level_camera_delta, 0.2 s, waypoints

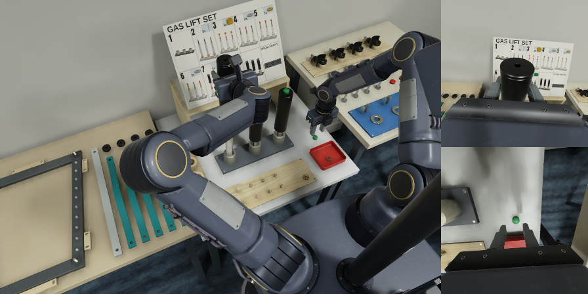R 339 995 795, 0 100 -1, 92 1 40, 35. L -22 599 706, -33 30 89, 94 0 35, 50. Base. Camera 1051, -4 81 59, 100 5 0

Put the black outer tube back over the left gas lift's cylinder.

R502509504501500500500 L500499500500500500490 B500500500
